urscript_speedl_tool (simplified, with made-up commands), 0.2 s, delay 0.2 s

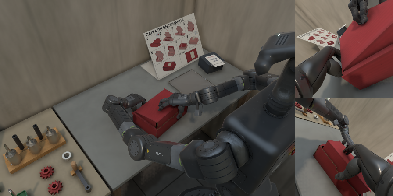R 109 894 792, -30 95 10, -90 -32 29, 84, tips 15 -2 125, 23 99 126, 6 96 125, -10 40 65, -21 39 59. L -34 970 883, 30 93 23, -66 37 -65, 19, tips 15 -30 124, 24 -64 126, 6 -63 126, -10 -41 66, -21 -39 60. Base. Camera 1838, 0 71 71, 100 0 0

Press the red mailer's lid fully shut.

right: speedl(in_tool([0.000, 0.000, 0.000, 0.00, 0.00, 0.00]), a=5)
right: rq_move(45)
right: set_thumb([0.002, -0.035, -0.001])
right: set_index([0.000, 0.008, -0.002])
right: set_middle([0.000, 0.020, 0.001])
right: set_ring([0.000, 0.000, 0.013])
right: set_little([-0.001, 0.000, 0.013])
left: speedl(in_tool([0.000, 0.000, 0.000, 0.00, 0.00, 0.00]), a=5)
left: rq_move(205)
left: set_thumb([0.000, 0.000, 0.000])
left: set_index([0.000, 0.000, 0.000])
left: set_middle([0.000, 0.000, 0.000])
left: set_ring([0.000, 0.000, 0.000])
left: set_little([0.000, 0.000, 0.000])
set_base([0.000, 0.000, 0.00])
